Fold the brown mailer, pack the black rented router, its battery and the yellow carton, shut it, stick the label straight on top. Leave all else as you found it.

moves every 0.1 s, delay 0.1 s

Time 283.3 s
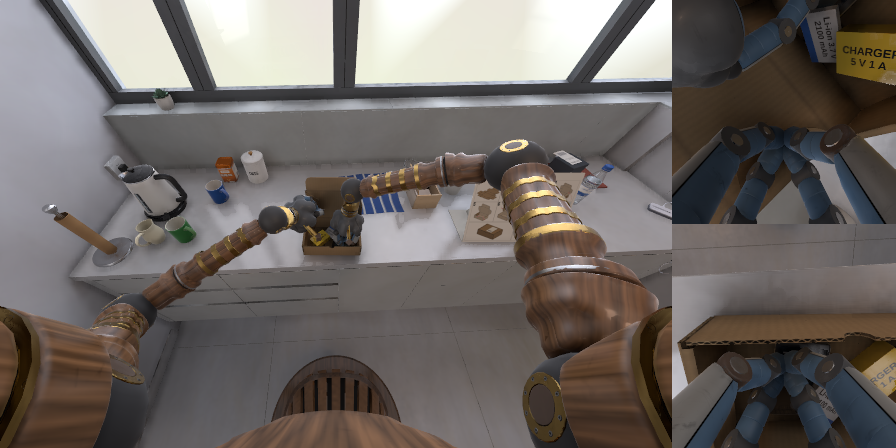C552 R512698378492600497429497571000t500492679i510500680m500509679r490500679e599576344 L480671395538564567500572431004t500512679i511500680m501488680r490500680e373640284 E500552

L489502493499518500500m500505497e465459504
L488502495499518500500e466453509
L488502496499518500500t500496498m501505497e469448513
L487502497499518500500
L487501499499518500500
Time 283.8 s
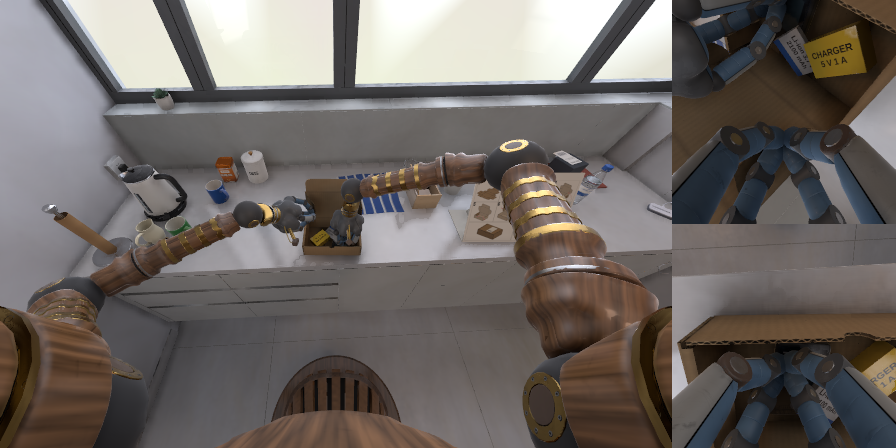C552 R512698378492600497429497571000t500492679i510500680m500509679r490500679e600576344 L475671391558564550477572434004t500512679i512500679m501488679r490500680e356616288 E500552

L486501501500517500500e486446521
L487501502500516501500e494469513
L489500503500513501500r505499497e500489507
L492500504500511500500e502498505
L492500505500509500500t500497498e503502504
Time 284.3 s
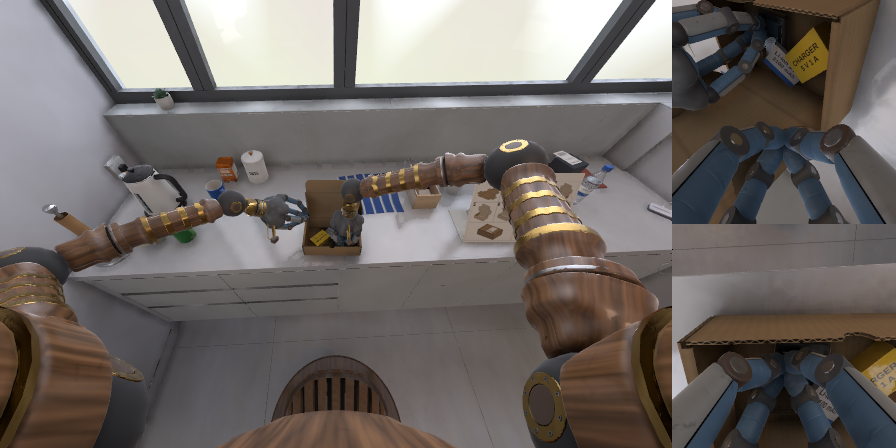C552 R512698378492600497429497571000t500492679i510500680m500509679r490500679e600576344 L469672391569564534461572443004t500512679i512500679m501488679r490499680e352601293 E500552

L493499505499509500500e505508503
L492498502499508500500r505499497e504506502
L490496498499507501500t500497498e501501501
L487490489498503505500
L484483479497497508500
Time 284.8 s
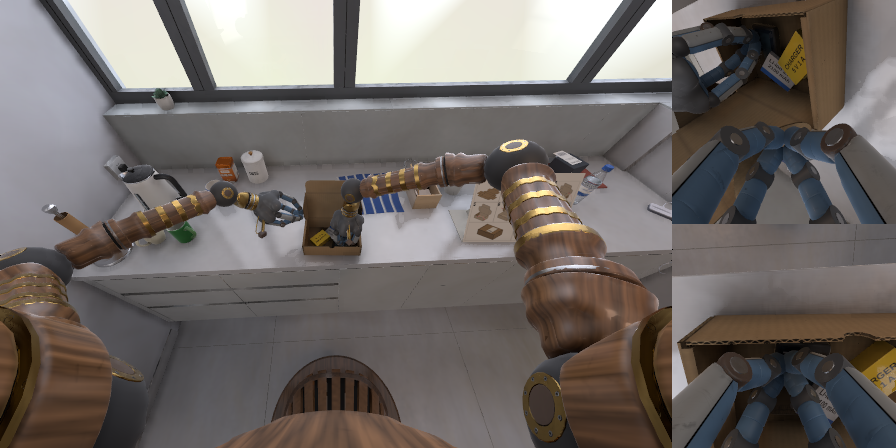C552 R512698378492600497429497571000t500491679i510500680m500509679r490500679e600576343 L462669388569568524451569446004t500512679i512500679m501488679r489499680e351599292 E500552

L481479472497493509500t500499500i498500500m501502500r500499500
L481480469496493509500e482449489
L487485478497495507500
L495494491t500498499m501503498
L500499499499500501500m501503498
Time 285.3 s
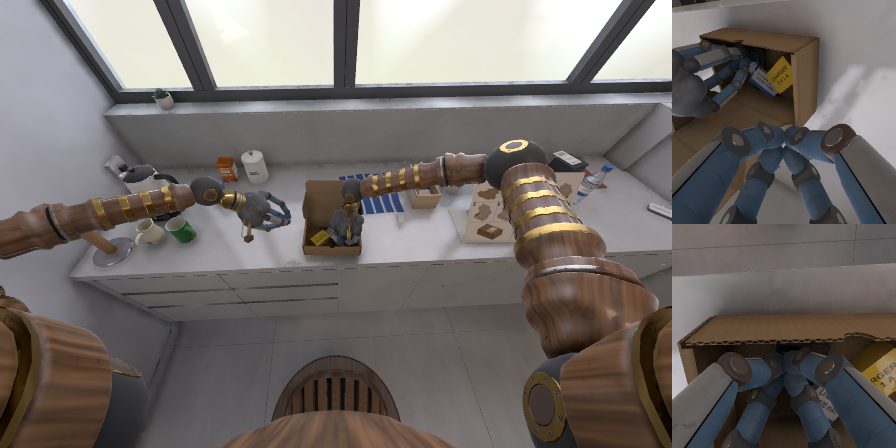C552 R512698379492600497429497571000t500492679i510500680m500509679r490500679e600576344 L455661378559576527449561439006t500512680i512500681m501487681r488499680e343578287 E500552

Lr500499499
Lt500499499i499500499m501501499r497499499
R501510497 L503494501500500502500t500504499i503500499m501497499r496499499
R500503497 L506484503500499506500t500503499i502500499m501498499r498499500
R499493497501499501500t500523484i464500473m500466474r534500475 L508477505501499509500t500506499i505500499m501495499r496500500
